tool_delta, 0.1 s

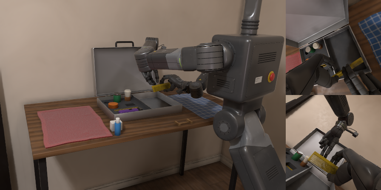R 140 404 1468, -55 58 60, -39 -82 43, 33, tips 16 22 124, 24 70 125, 6 71 125, -10 43 56, -22 41 51. L 88 377 1458, 40 81 -42, 55 -58 -60, 20, tips 15 -31 124, 24 -66 125, 6 -65 125, -10 -40 66, -22 -39 60. Base. Camera 560, 1 30 95, 100 -4 0

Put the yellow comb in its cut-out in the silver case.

R500500500500500500486t502515497i499491498m500493498r500500500l500500500 L500498518500500500493t500497499i500502499m500500500r500500500l500500500
